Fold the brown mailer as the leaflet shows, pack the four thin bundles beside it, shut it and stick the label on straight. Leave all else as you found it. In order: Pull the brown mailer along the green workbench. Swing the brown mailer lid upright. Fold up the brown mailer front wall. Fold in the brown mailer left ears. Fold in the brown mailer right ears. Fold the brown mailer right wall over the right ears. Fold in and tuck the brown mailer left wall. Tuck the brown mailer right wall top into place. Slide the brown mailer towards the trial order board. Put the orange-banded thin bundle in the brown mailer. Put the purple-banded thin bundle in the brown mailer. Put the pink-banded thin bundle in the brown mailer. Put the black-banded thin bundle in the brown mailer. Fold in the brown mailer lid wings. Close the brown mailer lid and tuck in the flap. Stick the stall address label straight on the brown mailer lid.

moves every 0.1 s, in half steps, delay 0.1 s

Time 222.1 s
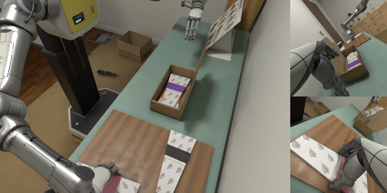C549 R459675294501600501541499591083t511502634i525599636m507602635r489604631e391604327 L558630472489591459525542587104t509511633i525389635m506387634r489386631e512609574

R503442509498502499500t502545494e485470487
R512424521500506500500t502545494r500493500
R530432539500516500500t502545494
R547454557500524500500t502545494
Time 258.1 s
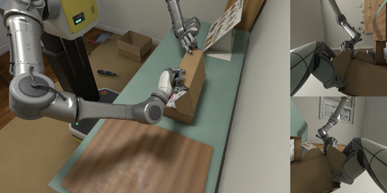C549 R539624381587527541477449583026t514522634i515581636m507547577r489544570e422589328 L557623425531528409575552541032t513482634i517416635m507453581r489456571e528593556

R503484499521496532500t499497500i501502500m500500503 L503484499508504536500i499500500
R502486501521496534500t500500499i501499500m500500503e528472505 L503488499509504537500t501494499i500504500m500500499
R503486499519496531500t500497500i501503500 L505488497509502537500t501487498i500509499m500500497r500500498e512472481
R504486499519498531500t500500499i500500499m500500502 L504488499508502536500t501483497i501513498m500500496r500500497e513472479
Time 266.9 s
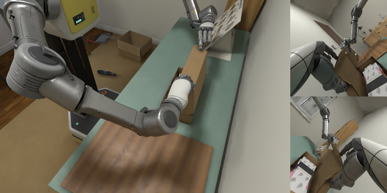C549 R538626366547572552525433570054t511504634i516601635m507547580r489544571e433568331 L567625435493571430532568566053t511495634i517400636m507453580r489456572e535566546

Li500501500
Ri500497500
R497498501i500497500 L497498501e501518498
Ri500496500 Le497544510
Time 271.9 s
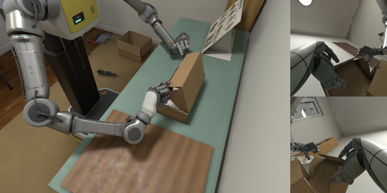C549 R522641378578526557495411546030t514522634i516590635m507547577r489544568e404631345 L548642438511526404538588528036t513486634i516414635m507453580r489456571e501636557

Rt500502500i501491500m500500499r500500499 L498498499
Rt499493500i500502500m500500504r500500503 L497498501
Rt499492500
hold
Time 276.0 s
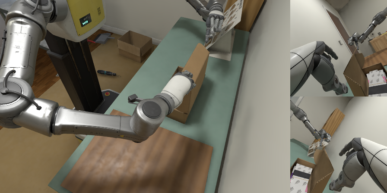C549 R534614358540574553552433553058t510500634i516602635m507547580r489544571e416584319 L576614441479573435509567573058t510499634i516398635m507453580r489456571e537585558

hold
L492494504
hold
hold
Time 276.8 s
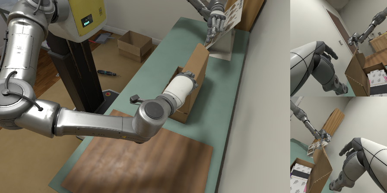C549 R533613358541574553552433553058t510500634i516602635m507547580r489544571e416584318 L576614441480573435509567573058t510499634i516398635m507453580r489456571e537585558

R505512512t500501500 L493512487t500499500i500501500
R512528521t500502500i500499500 L489526476i500502500
R513532525501500503500t500505501i500496501m500500499 L488532473499500502500t500499500
R511530524501502503500t500502500i500499500m499500500 L485532474t500498500i500502500
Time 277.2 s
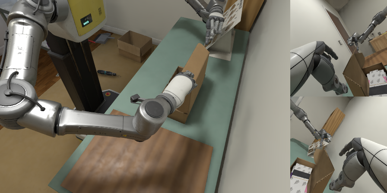C549 R534616360541574553552433553057t510501634i516601635m507547580r489544571e418586319 L574616439480573435509567573057t511499634i516399635m507453580r489456571e538587556

R511530526t500503500i500498500m499500500 L483530474
R509528526502502501500t500509500i500491500m500500498r500500499 L484526476502498501500t500497500i500502500
R505518518506506502500t500501500i500499500m501500500r500500501 L488518486501496504500t500496501i500504501
R498506512510508503500t500501500i500498500 L489508494498494508500t501489501i501511501m500500498r500500498
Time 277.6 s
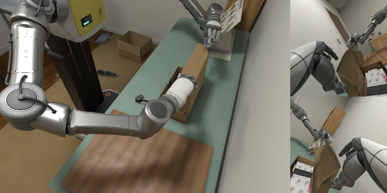C549 R537623366540574554554433552050t511506634i516597636m506547580r489544571e421591320 L572623433479573435508567574054t511497634i516401635m507453580r489456571e538592553

R493500510511510504500t500504500i500497500r500499500 L488502498495492509500t500497500i500503500m499500500r500500501
R493502510513512504500t501513500i501487500m500500497r500500497 L490500499494488511500t500494500i500505500m500500499r500501500
R494502511516516501500t502527497i502475497 L490500499492486512500t501481498i501517498m500500498r500500498
R496502513519518500500t502531495i502471495m500500496r500500497 L488502498489484515500t502476498i502522498m500500496
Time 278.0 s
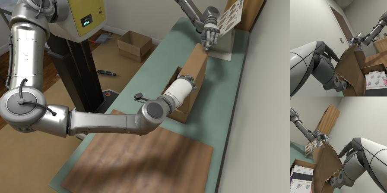C549 R537624368542571557559431542042t512511634i517590636m507547579r489543571e418595321 L570625431478570432499569572045t512491634i516408636m506453579r489456571e536595554

R496502513523518499500t499492500i499508500m500500503r500500502 L487502496484482516500t502473495i502525495r500500497
R496504513525520495500t498487501i498512501 L487500494482482517500t499507501i499491501m500500503r500500503
R498506514525520493500t496479501i498519501 L489502494480480517500t497518501i498480501m500500502
R496504513522518490500t499492500i500501500 L487504496482482511500t497515502i498486502m500500502r500500503
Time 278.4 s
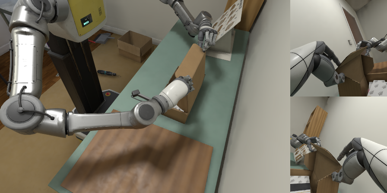C549 R537625371551560561563425521031t513519634i516584636m507547579r489543570e411606324 L568625430479560423481575563013t515470632i518429634m507453576r489457568e531606558

R483510515507512483500t499493500i501500500 L478512503485490495500t498510500m500500502
R469518519492506479500i500498500 L467518513485496481500t499508500i501500500m500500502
R464522522485502474500 L459522516486498472500i501499500
R462522521486500472500t500501500 L460522519486498470500t499503500i500499500
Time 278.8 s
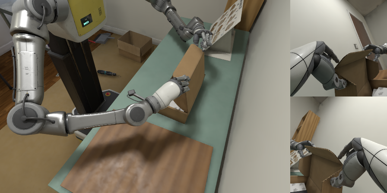C549 R534627373562551559556418512042t512508634i517587635m507547580r489544571e404621331 L564627431487551415478582552039t512489634i516414636m507453580r489456571e522620560

R462524520486500470500t500504500 L462524520486498470500t500499500
R467526519486500472500 L465526516487500475500t500489500i500512499m500500499r500500499
R479516512491500482500t501504500i501500500 L478516510490500484500t502472497i503528495m500500497r500500497
Lt503457490i505542487m500500496
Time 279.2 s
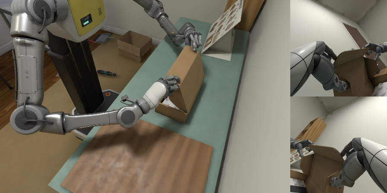C549 R526632377573543553538410522042t512510634i516589635m507547580r489544571e396632339 L556632435498544410496590544042t512491634i516413635m507453580r489457571e511631562

Lt502468493i504533490r500500497
R501500503t501503500 Lt500482494i503525492m500500497r500500497
Rt500505500i500492500 Lt498501501i501506500m500500497r500500497
Rt501518498i501480497m500500497r500500497 Lt497509503i500500502m500500497r500500497
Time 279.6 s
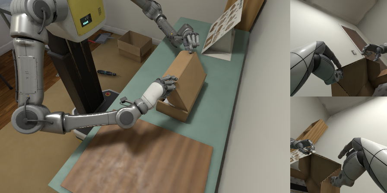C549 R526632378574542553535409523039t512513634i517588635m507547580r489544571e396634340 L555632435499541409498591541000t518458629i518439631m507453576r489456567e509633561

R502498501t500500501i499500500m499500500r500500501 Lt497512503i500497502m500500497r500499497
Rt500498500m500500501r500500501 Lt497513503i499494502m500500497r500499497
Rt499492500i499512501 Lt498512503i498482503m500500506r500501506
Rt499495500i500504500 Lt498511502i498477502r500501506
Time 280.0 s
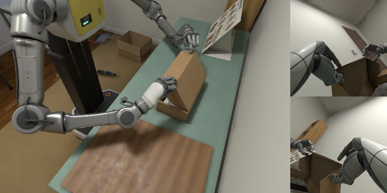C549 R526632378574542553535409523032t513517634i516583635m506547580r489543571e396634340 L555632435499541409498591541009t515469633i518435633m507453572r489456563e509633562

Lt498511500i499476500r500501506
Lt499509500i500482499m500499503r500500503
Lt499508499i501492499r500500502
Rt500501500 Lt499507500i500504500
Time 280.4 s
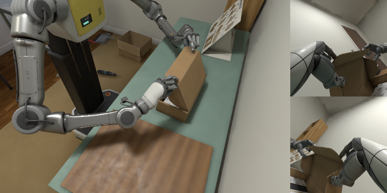C549 R526632378574542553535409523039t512512634i516588635m507547580r489544571e396634340 L555632435499542409498591542034t513480634i516407635m507453579r489457570e509633561

Lt499507500i500509501
Rt500502500
Rt500499500i500502500 L501500503502500501500t499503500i500502500
R504498501495498503500 L505494504515498507500
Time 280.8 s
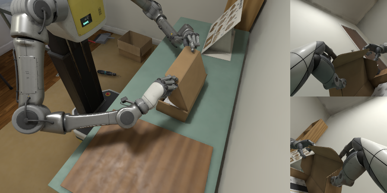C549 R526632378574542553535409523039t512512634i516588635m507547580r489544571e396634340 L555632435499542409498591542036t513484634i516412636m507453580r489457571e509633561

R506496500487496507500t499497500i500504500 L507486504528496511500t500494499i501508499m500500499r500500499
R505494497483496507500t499497500i500503500 L509482505532496512500t501482498i502520498m500500497r500500497
R505492497484494505500i500503500 L508482507532498512500t502471494i503531494
R506494495486494506500t499497500i500503500 L508484507532500506500t499506501i499498500m500500502r500500501
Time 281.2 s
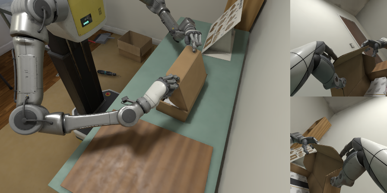C549 R527632377571549551538413531043t512510634i516592635m507547581r489544571e398628335 L557631436498556417491582556028t514479633i517416635m507453579r489457570e516621566

R504496495488494505500 L510488507525502500500i498489501
L506494506513502498500i498483502m500500502
Li499490500m500500501
hold
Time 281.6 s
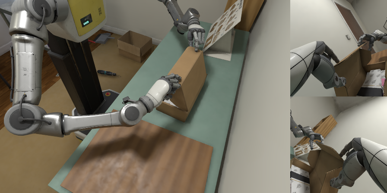C549 R528632376567555549539417539047t511507634i516595635m507547581r489544571e401622331 L559629437496570428489571570034t513483634i516413636m507453580r489457571e525605569

R497498501 Li501501500
Li501504500
Li501505500
Ri501498501
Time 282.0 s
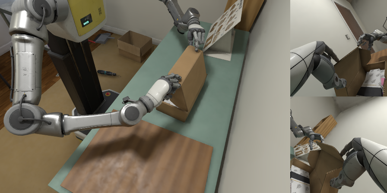C549 R528632376567555550539417539048t511507634i516596635m507547581r489544571e401622331 L559629437496570429490571570036t513485634i516411635m507453581r489457571e525604569

Li500503500
Li500504500
R500498500498498499500t500498500i501501500 L501498503503502497500m500500499
R501498496494494500500 L505494504511510487500t500502500i500501500
R504496493490492499500t499495500i500504500 L511490506517516478500t500503500i500498500
R506496489490490499500i500504500 L513490506519518474500
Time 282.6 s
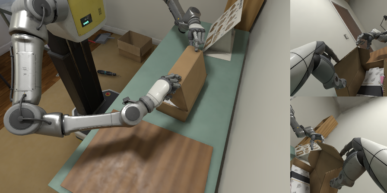C549 R528632376566556550538417541050t511506634i517596636m507547581r489544571e402620330 L560628437497572431495569572036t513485634i516413635m507453580r489457571e527601568

R502498492492492499500 L511492504517520474500t499503500i500497500m500500501
R501496496496496499500 L510492503514520475500t500503500i500498500
L510494503509520478500t499504500i500497500
Ri500499500 L508498502501518484500t499504500i500497500
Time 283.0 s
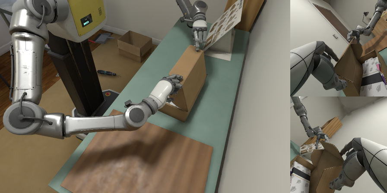C549 R529632374564558550535419548055t511502634i517601636m507547581r489544571e405616328 L563627438503580440519558579042t512488634i516407635m507453580r489457571e533588565

L508504501492516491500t499504499i500497500
L508510502484514499500t499505499i500494500
L508516502475512507500i501495500
L506518500469510511500t499506500i501493500
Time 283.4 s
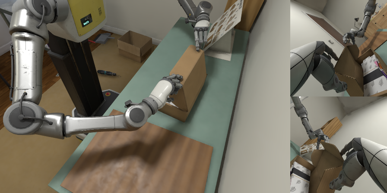C549 R530631374564558550535419548056t511502634i516600636m507547581r489544571e405616328 L565628438502577436533560573050t511493634i516402635m507453581r489457571e534591562

Ri500498500 L504516499472508510500t499505500
L503508499484504505500i500498500
Li500502500
Ri500498500
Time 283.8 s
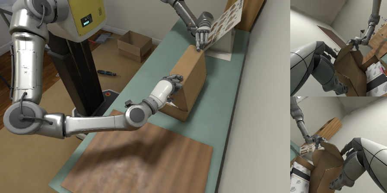C549 R530631374564558550535419548055t511502634i516600635m507547581r489544571e405616328 L566631438492563423533575558059t510499633i517395635m507453581r489457571e531604559

hold
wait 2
R496498501
hold
hold
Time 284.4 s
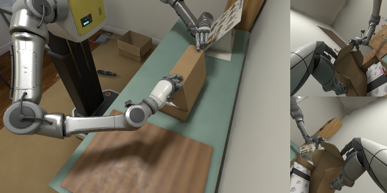C549 R529631374564558550535419548055t511502634i516600635m507547581r489544571e405616328 L566631438493563423532575558058t510500633i517397635m507453581r489457571e531604558

R499498504508504502500t500499499 L498498499496498511500t500498500i499503500
R501498509515506505500t500502499 L499500497493494523500t501494501i500506501m500500499
R501500511518508504500t500503500i501495501m500500499 L495502496488490525500t501483501i501516501m500500497r500499498
R499500508517508499500t500506501i501492501m500500498r500500498 L487504494481486526500t502472499i502527500m500500496r500500497
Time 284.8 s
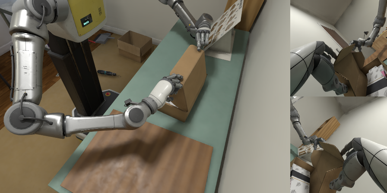C549 R530631375564556552538418542055t511502634i516599635m507547581r489544571e404618329 L566631437489561421524579557055t511498634i516400635m507453581r489457571e531606558

R499502510518508495500t500507501i501490501m500500497r500500497 L485506495480486523500t501472497i501528498r500500497
R499502510521510492500t500506500i500492500m500500497r500500497 L487506494479488521500t500486498i501517499m500500497r500500497
R500504513524510491500t500507500i500494500 L489508494479488519500t500489498i501519497m500500497r500500497
R500506513523508488500t500509499i500494499m500500498r500500499 L489510494479490512500t499497500i500511498m500500497r500500497
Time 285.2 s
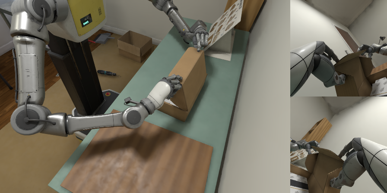C549 R530631377569546555538411527045t511507634i517590636m507547578r489544569e402628335 L564631436487546412505589546021t515472633i517417636m507453576r489456568e524617559

R491510514507506483500t500511499i500494499m500500498r500501498 L485516501482494498500t499500500i499506498m500500497r500499497
R483518514494504479500t500511499m500500498 L479524508486496485500t499501500i500503499r500499499
R479522514488502477500t500505500i500499500m499500500r500501500 L477526512488498479500i501501500m500500501r500500501
R477524514488500477500t499497500i500505500m500500503r500499503 L477526512488498479500i501501501
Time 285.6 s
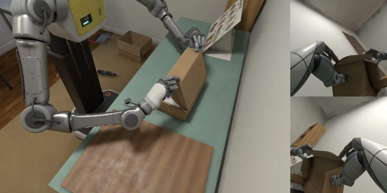C549 R528633380576534555528406520034t513516634i517585635m507547575r489544567e399638344 L561633436491534406503594534019t515471633i517419635m507453573r489456564e517627558

R479524512488500479500t499492500i500508500m500500505r500499505 L478528510488498477500i500501501
R481522513490500480500t499491500i500507500 L479526508490500478500t500501500i500501500
R487514507493500487500t499493500 L486518504493500487500t500502500i500502500
R495504503t499495500m500500501 Lt499504500i500501499
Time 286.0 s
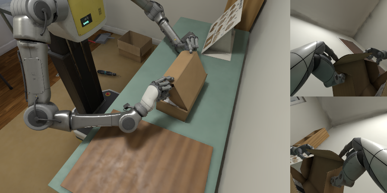C549 R524638382582527551513405529043t512510634i516592635m507547579r489544571e397644350 L557638439497526404518595525022t515472633i517415636m507453574r489456566e512633557

Lt498511501i500498500m500500502r500500502
Lt497518501i500494500m500500504r500500504
L497500497t497521500i500491499m500500504r500500504
Rt500501500 Lt497518499i500493499m500500503r500500503
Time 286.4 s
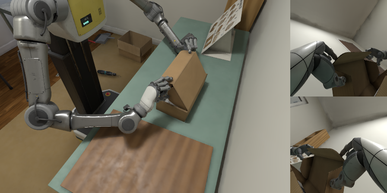C549 R524639382582526551511405530048t511506634i516594635m507547580r489544571e396644351 L556639439497525403519595524035t513482634i517410636m507453576r489456568e511634557

Ri500497500 L496498499501500498500t498512499m500500502r500500502
Rt500509500i500489500m500500498r500500498 Li500501500
Rt501516500i501482500m500500496r500500497 Lt500502500i500503501m500500501
R497500503t501517499i502482499r500500497 L497500501t500499501
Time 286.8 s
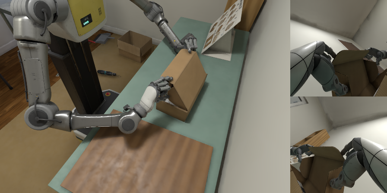C549 R524639382582526551511405530048t511507634i516594635m507547580r489544571e396644350 L556639438497525403519595525056t510500633i517403635m507453579r489456571e511634557

R494510505494500494500t500511499i501485499m500500497r500500497 L496508505499500491500t501497501
R489520507489502488500t499504500i500490499m500500497r500500497 L493516508497502484500t501495501
R487524508488502486500t499499500i500494499m500500497r500500497 L489520509493502481500t501493501
R487524507488502486500t499497501i500496500m500500497r500500497 L491516510493500483500t500498500
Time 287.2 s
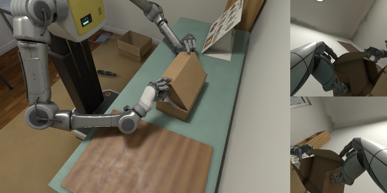C549 R522640383583524550507406534030t514520633i516586635m507547575r489544567e396645352 L555641440499524403525594523054t510499634i517406636m507453580r489456571e511634556

R492516504t499495500i500498500m500500497r500501498 L503498524501494490500t501496500i500504500
R497506501499500497500t499495500i500498500m500500499 L515478538511488499500t501494500
Rt499496500i500498500m500500502r500501501 L518470537518482504500t501495500
Rm500500503r500500503 L516472528522478505500t501495500i500502500
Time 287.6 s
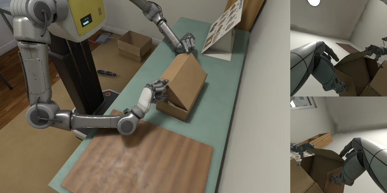C549 R521643384585521548501408539036t513516634i516589635m507547572r489544564e395647354 L557641445505525403531592526047t511494634i517409636m507453580r489456571e509633561

Rt499498500m500500503 L513474519523476505500t501496500
Ri501498500m500500503r500499503 L513474512525474506500t501496500
L513474511525474506500t500497500i500504500
Rm500500502 L512476510525474506500t500489500i500513499m500500497r500500498
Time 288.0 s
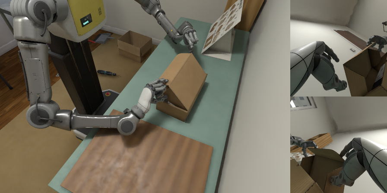C549 R521643384585521548501408539039t512513634i516590635m507547575r489544567e395647354 L561636449520543412521586547041t512489634i517411636m507453580r489456571e506627572

Rt500499500r500500501 L512476510525474506500t500499500i499500500m500500501r500500501
Ri500497500m500500501r500500501 L513476506526474504500t500494499i500506499m500501500r500501500
Rm500500501 L512478502524474503500t501481497i502518496m500500499r500500498
Rr500500501 L511478497525474506500t500501500i500505500m500500501r500500501
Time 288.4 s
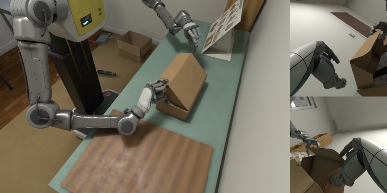C549 R521643384585521548501408539040t512513634i516590635m507547577r489544569e395647354 L565632452534560428506575566033t513483634i516416636m507453580r489457571e508619579

L511478491525474506500t499502501i499501501m500500501r500500501
L510480488526474504500t499504501i499497502
L509482486526474504500t501497500
L509482486527472507500t501495500i500502500
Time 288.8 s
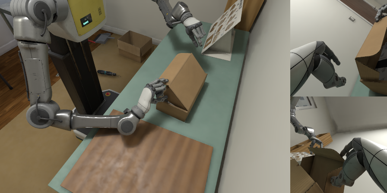C549 R521643384585521548501408539040t512512634i516590635m507547578r489544570e395647354 L568629451543574448489561578025t514480634i516424635m507453580r489457571e515608579

L511484485527472507500i500502500
L511484485526474504500t501484497i502516496m500500498r500500498
L509482484526476504500t500499500i499500500m500499500r499500500
L505484485525478506500t500499501i499498501m500500501r500500501
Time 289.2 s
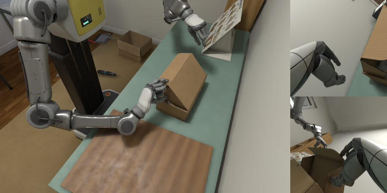C549 R521643384585521548501408539040t512512634i516590635m507547578r489544570e395647354 L571626448548584474470544585014t515472634i517430635m507453580r489457571e527597570

Rm500500501 L495486484522484509500r500500501
L479490479515490511500i500498500
L458494474504502514500t500499500
L439498472497516516500
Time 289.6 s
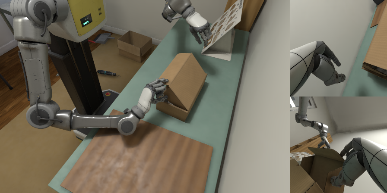C549 R521643384585521548501408539040t512512634i516590635m507547579r489544570e395647354 L570624445545589493457528586014t515471635i516428636m507453581r489457571e535592559

L427502471490524518500
L420504468485526520500
L416506467485528522500
L418506468485528522500
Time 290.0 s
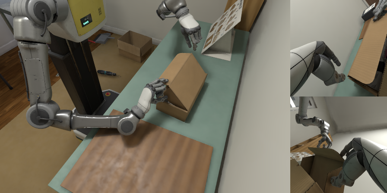C549 R521643384585521548501408539040t512512634i516591635m507547579r489544570e395647354 L554625438531593482467528590014t515471634i517428635m507453581r489457571e535593558

L418506468485528522500
L416506467485530520500
L418508468485530520500
L424506470485526520500
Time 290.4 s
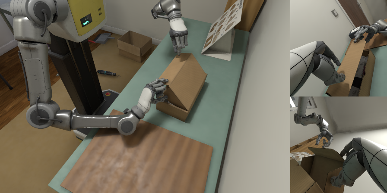C549 R521643384585521548501408539040t512512634i516591635m507547579r489544570e395647354 L535626430510594468481534592014t515471634i517428635m507453581r489457571e535597557

L452502480489516513500
hold
hold
L499500502
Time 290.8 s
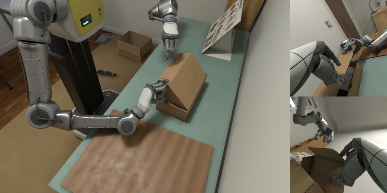C549 R521643384585521548501408539040t512512634i516591635m507547579r489544570e395647354 L524627426497592461489538592014t515471634i517428635m507453581r489457571e534600555

L499504502
L503522499495502496500
L505540497492502493500
L507550498490502491500
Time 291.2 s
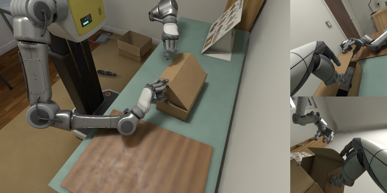C549 R521643384585521548501408539040t512512634i516591635m507547579r489544570e395647354 L525629425498591460490540591014t515471634i517428635m507453581r489457571e533602556

L508548496490502491500
L509532497492502491500
L509516497494502492500
L509510497494502492500
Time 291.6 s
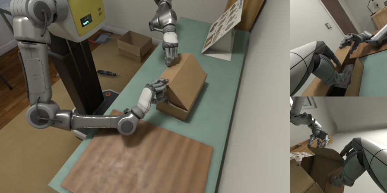C549 R521643384585521548501408539040t512512634i516590635m507547579r489544570e395647354 L527639424503589454495546588014t515471634i517428635m507453581r489457571e528612557

L508510496494502494500
L505506497
hold
Li499499501
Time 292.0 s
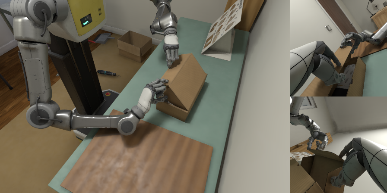C549 R521644384585521548501408539040t512512634i516589635m507547579r489544570e395647354 L529641423505587450498550587014t515471634i517429635m507453581r489457571e527614557

hold
Lt500501500i499498501
L500504500497498497500i499498500
L503508499493498496500
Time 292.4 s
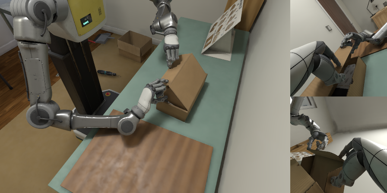C549 R521644384585521548501408539039t512512634i516588635m507547579r489544570e395647354 L529641423506587450498550587014t515471634i516428636m507453581r489457571e527614557

L503510499491498495500i499498500
R499496497498500499500t499497500i500505500 L502510501491498495500
R493486475494496500500t499495500i500508500r500500501 L500506500495498496500
R490476451487490502500t498490500i500512500m500500501 L500502500
